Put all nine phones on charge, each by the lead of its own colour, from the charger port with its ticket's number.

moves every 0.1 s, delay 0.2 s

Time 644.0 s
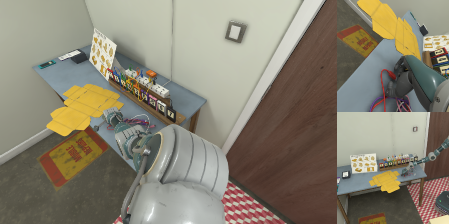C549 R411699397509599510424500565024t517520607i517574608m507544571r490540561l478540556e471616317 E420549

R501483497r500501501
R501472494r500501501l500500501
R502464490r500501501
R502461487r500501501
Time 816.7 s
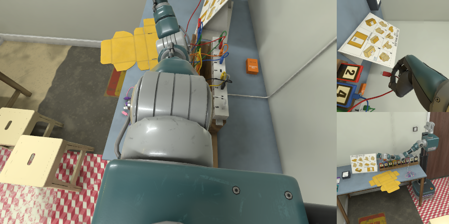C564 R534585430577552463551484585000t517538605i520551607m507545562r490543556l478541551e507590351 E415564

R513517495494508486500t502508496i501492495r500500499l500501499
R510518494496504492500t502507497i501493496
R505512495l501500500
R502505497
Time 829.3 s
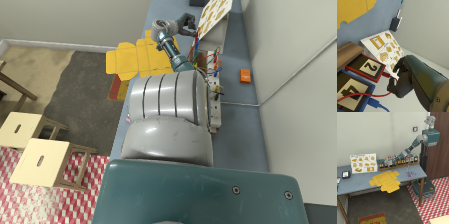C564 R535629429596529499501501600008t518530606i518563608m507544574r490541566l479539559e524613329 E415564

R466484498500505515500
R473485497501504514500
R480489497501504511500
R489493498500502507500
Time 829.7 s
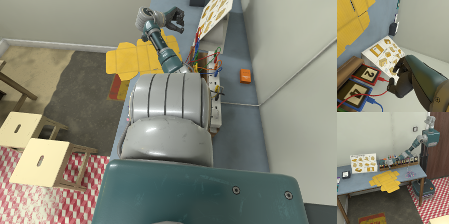C564 R518623428588547493507501600008t518530606i518563608m507544574r490541566l479539560e512611334 E415564

R497497498500501503500
hold
hold
hold
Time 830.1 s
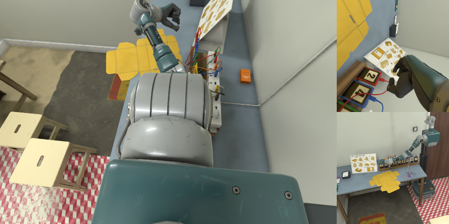C564 R515622428585553492509501600008t518530606i518563608m507544574r490541566l479539560e509611335 E415564

R500500499
R500493499500500501500
R500481499501500503500
R501468499502500508500
R502460498502500514500
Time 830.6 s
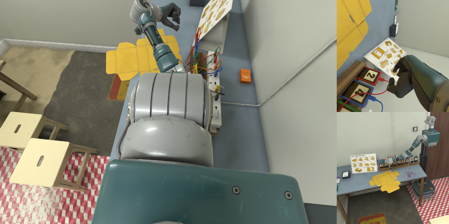C564 R515619428584554492509501600008t518530606i518563608m507544574r490541566l479539560e509610335 E415564

R503457498502500519500
R502460499502500519500
R502466499502500517500
R502471499502500514500e496487511
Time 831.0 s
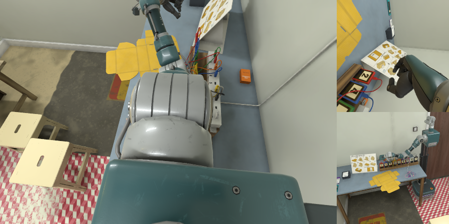C564 R515604428569573494509501600008t518530606i518563608m507544574r490541566l479539560e507607339 E415564

R502480498502501510500
hold
R500498499500500501500
hold
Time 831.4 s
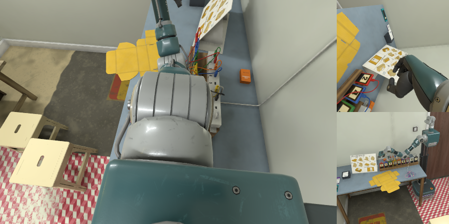C564 R515596428557582495509500600008t518530606i518563608m507544574r490541566l479539560e505603342 E415564

hold
R500497498
R501491498e500490501
R501483498e500481501
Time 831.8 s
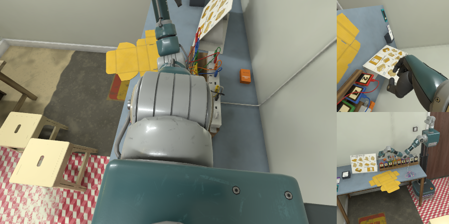C564 R515595428557582495509500600008t518530606i518563608m507544574r490541566l479539560e505603342 E415564

R501476499e500475501
R500473498e500474503
R500473499e499474503
R500475499e499475502
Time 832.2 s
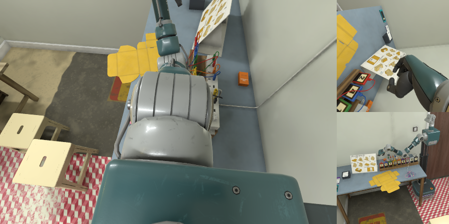C564 R515595428557582495509500600008t518530606i518563608m507544574r490541566l479539560e505604342 E415564

R500479499e500477500
R500486498e500482498
hold
hold
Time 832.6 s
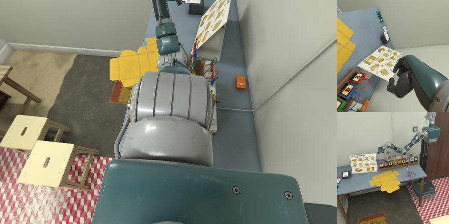C564 R515595428557582495509500600008t518530606i518563608m507544574r490541566l479539560e505604343 E415564

hold
hold
hold
B501501499
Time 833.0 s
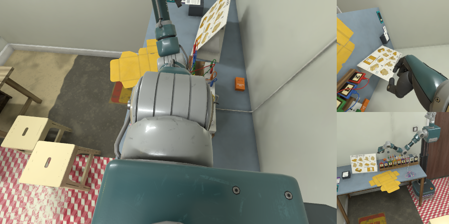C564 R515596428557582495509500600008t518530606i518563608m507544574r490541566l479539560e505603342 E415564

B504505496
B510510491
B516517485
B522523479
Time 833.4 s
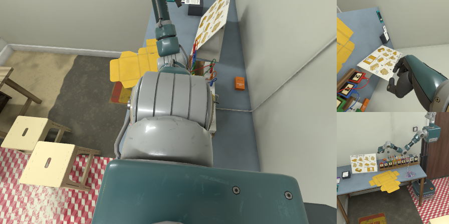C564 R515596428557582495509500600008t518530606i518563608m507544574r490541566l479539560e505603342 E415564

B528528474
R499499498 B533533469
B538537465
B541541461
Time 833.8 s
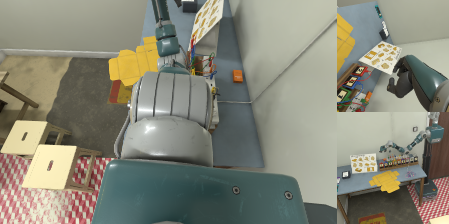C564 R515596427557582495509500600008t518530606i518563608m507544574r490541566l479539560e505604342 E415564

B545544457
B548547454
B551549452
B552551452
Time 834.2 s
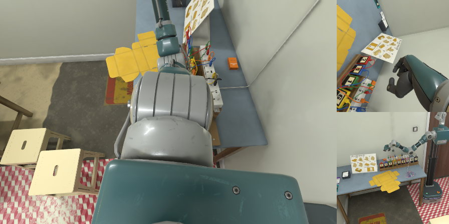C564 R515596428557582495509500600008t518530606i518563608m507544574r490541566l479539560e505603344 E415564

B553552451
B553552450
B552550450
B551549452
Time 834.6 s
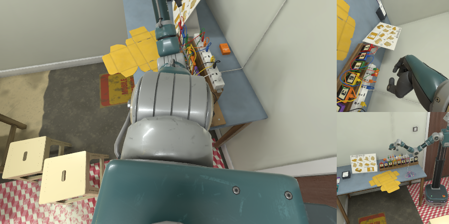C564 R515596428557582495509500600008t518530606i518563608m507544574r490541566l479539560e505603342 E415564

B549548454
B547546457
B543542460
B539538464
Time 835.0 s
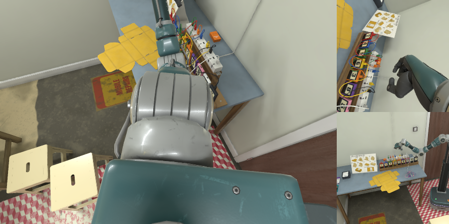C564 R515596428557582495509500600008t518530606i518563608m507544574r490541566l479539560e505603342 E415564

B534534467
B529529472
B523524477
B517518483
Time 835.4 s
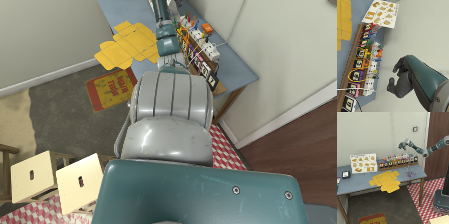C564 R515596428557582495509500600008t518530606i518563608m507544574r490541566l479539560e506603344 E415564

B512513488
B506507494
hold
hold
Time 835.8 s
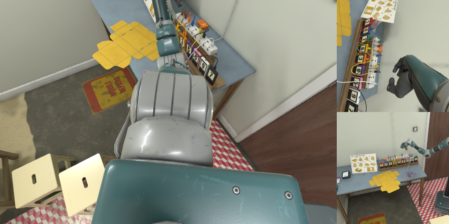C564 R516596428557582495509500600008t518530606i518563608m507544574r490541566l479539560e506603343 E415564

hold
hold
hold
E500498
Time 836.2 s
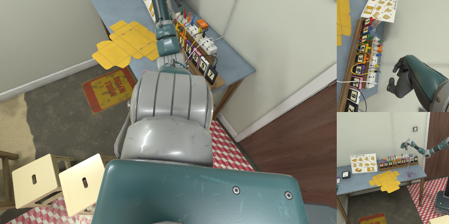C564 R515596428557582495509500600008t518530606i518563608m507544574r490541566l479539560e505603342 E415564

E500481
E500457
E500439
E500441
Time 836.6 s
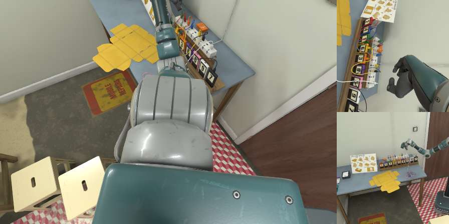C561 R515597427557582495509500600008t518530606i518563608m507544574r490541566l479539560e505604341 E415560

hold
hold
hold
hold
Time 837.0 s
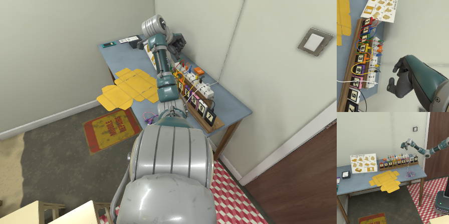C549 R515600424557582495509500600008t518530606i518563608m507544574r490541566l479539560e505607338 E415549

hold
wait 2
R497505492500499504500
R493512485501497508500
R489519477501495512500
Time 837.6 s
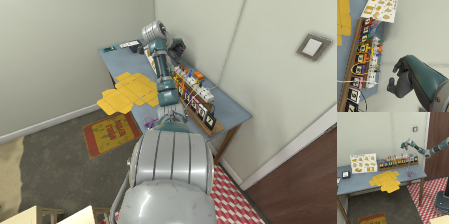C549 R515600424557582495508500600008t518530606i518563608m507544574r490541566l479539560e505608337 E415549

R487524472501494515500
R485531468500493518500
R485537466500492520500
R486542468499491520500
